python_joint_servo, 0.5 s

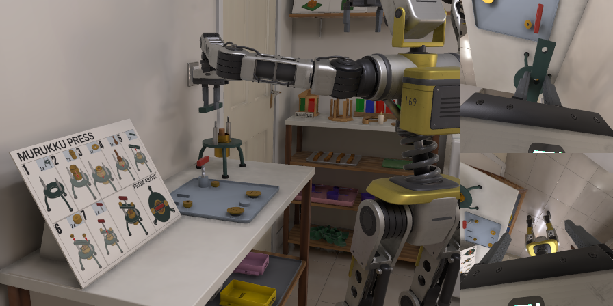R joints 152 5 -125 63 -26 103 -135, 401 -43 504, 0 0 -100, 0 -100 0, 110. L joints 107 67 -97 74 -86 100 -32, 462 478 252, 0 0 -100, 62 78 0, 26. Torso joints 468. Base. Camera -1138 888 486, 93 -28 -23, -29 -96 0
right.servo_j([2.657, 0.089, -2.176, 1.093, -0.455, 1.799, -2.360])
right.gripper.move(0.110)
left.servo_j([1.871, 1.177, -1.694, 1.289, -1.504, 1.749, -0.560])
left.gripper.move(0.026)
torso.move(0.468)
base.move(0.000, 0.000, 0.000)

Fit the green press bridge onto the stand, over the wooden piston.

right.servo_j([2.658, 0.089, -2.176, 1.094, -0.454, 1.799, -2.359])
left.servo_j([1.818, 0.858, -1.664, 0.978, -1.487, 1.738, -0.567])
left.gripper.move(0.000)
